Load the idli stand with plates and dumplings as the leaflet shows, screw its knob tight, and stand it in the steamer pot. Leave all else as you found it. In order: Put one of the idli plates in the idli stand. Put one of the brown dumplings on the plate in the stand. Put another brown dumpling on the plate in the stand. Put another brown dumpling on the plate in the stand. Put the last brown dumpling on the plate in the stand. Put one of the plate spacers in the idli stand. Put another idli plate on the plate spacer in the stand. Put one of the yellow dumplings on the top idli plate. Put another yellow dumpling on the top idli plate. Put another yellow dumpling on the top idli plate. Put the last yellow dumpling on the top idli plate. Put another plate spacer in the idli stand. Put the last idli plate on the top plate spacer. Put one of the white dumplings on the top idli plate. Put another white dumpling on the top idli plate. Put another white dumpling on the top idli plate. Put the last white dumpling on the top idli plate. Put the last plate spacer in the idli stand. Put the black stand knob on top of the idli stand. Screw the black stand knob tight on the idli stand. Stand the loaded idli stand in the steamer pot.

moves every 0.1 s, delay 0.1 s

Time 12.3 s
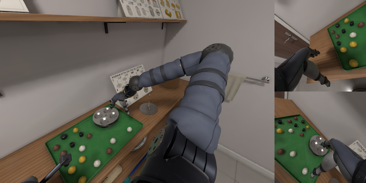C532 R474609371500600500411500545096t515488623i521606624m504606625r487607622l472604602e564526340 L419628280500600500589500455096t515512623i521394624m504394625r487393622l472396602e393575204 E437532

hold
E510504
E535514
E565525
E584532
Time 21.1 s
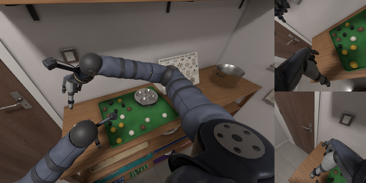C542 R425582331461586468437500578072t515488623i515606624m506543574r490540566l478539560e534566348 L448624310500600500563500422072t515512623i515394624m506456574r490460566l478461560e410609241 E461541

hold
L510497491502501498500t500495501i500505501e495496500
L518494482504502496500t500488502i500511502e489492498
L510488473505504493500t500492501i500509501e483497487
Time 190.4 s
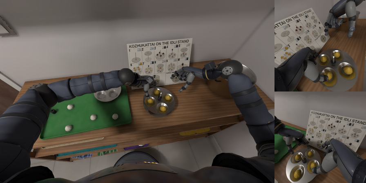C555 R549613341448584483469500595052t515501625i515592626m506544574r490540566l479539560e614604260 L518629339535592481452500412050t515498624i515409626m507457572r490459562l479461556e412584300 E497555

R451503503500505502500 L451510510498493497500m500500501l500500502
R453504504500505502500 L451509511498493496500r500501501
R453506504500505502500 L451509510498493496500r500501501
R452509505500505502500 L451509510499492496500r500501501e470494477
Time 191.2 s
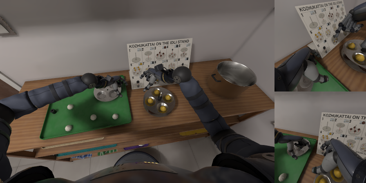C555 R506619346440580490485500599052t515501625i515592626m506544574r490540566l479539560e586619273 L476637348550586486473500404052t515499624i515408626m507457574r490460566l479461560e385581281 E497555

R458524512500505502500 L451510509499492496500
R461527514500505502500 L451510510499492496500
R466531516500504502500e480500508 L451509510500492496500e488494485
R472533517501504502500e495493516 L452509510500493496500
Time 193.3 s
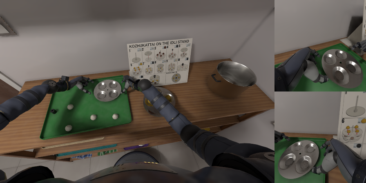C555 R475647361436577498498500600052t515501625i515592626m506544574r490540566l479539560e558623276 L421647361564577501501500400052t515499624i515408626m507457574r490460566l479461560e375583263 E497555

R499509500e504499502 L502509500
R497517500500500499500e505497504 L504517500500499501500
R497516500501500494500e499497506 L504516500500499506500
R496511500501500488500e491496507 L504512500500500512500
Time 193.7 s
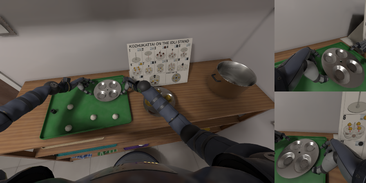C555 R474651361437577498498500600052t515501625i515592626m506544574r490540566l479539560e558623277 L422651360564577501502500400052t515499624i515408626m507457574r490460566l479461560e376585264 E497555

R496508500500501487500 L503508500500500514500
R496505500500501488500 L504505500500500512500
R494503500 L506503500500500507500
R492501500500500498500 L509501500
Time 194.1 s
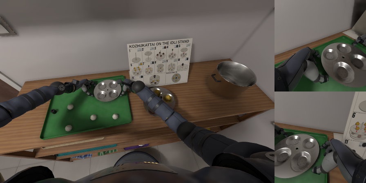C555 R473656361451587499498500600052t515501625i515592626m506544574r490540566l479539560e554622280 L423656360549587501502500400052t515499624i515408626m507457574r490460566l479461560e375580268 E497555

R491501499t500501500 L510501500
R491501499 L509501500500500499500t500499500
R494498500500500505500 L506499500500500494500
R497495500500500511500m500500499r500500499l500500499 L503496500500500489500
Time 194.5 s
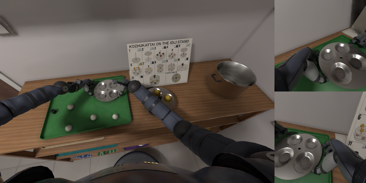C555 R470656361453588499499501600053t514500624i514593625m506544574r490540566l479539560e550621281 L426656361547588501502500400053t513500624i514407625m507457574r490460566l479461560e376579270 E497555

R499492500501500515500 L501493500500500487500t504498501
R500490499501499514500m500500498 L501490499501500487500t505497501
R500488498500499509500r500500499l501500499 L501488499501500491500
R500487499 L501487500t505497500i502502500
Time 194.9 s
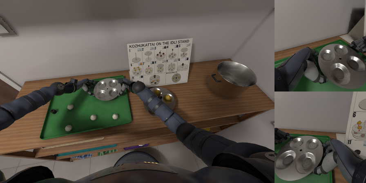C555 R469653361438579499498500600053t513500624i514594625m506544573r490540565l478539559e554623278 L427653360562579501502500400053t513500624i514407625m507457574r490460566l479461560e376584265 E497555

R499491500 L501491501
R498496500
Lt503498501
hold
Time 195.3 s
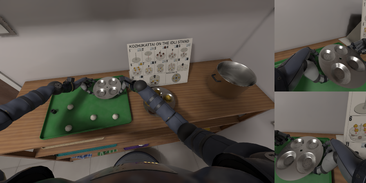C555 R469650361436577498498501600053t514501624i514594625m506544572r490540565l479539558e555622278 L426650360564577501502500400051t515499624i516408625m507457574r490460566l479461560e375583264 E497555

R500498498 L502497500
R504494497 L507493499i500501501
R509489496e516498503 L512489497
R514484494e525496506 L517484495e494485503
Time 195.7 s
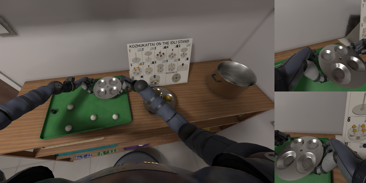C555 R472647360436577499498500600053t514501624i514594625m506544572r490540565l479539558e558622278 L429647360564577501502500400051t515499625i515408626m507457574r490460566l479461560e375581265 E497555

R519481493e526497503 L521481494t501499500e494481504
R523477491e525497499 L525476492t500499500m500500499l500500499e494479504
R526473490e523499495 L528473490500499499500t499500500r500500499e494478504
R529470490500498500500i501498500e524498495 L531471488
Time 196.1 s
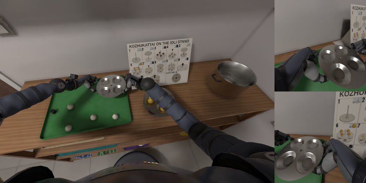C555 R480639357436577499498500600053t514501624i514594625m506544572r490540565l479539558e567621278 L437639357564577502502500400051t515499625i515408626m507457574r490460566l478461559e372575266 E497555

R531469490500497500500 L533470487500499500500t501500500m500500499
R533469490 L535469487500498500500l501500499
R534470490500498501500t501502500i501498500 L535469488
R535472489500497501500 L536472487500498500500
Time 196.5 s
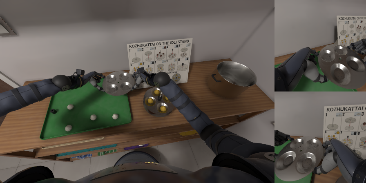C555 R494626353436577498496500600052t514501624i514592625m506544572r490540564l479539558e578620277 L452626351564577503505500400052t514499624i515408626m507457573r490460565l479461558e371570266 E497555

R536474488500497500500 L538476486
R538479487 L540480485500499499500
R541484487500498500500 L542484485499498499500
R542489486500497500500 L544490484
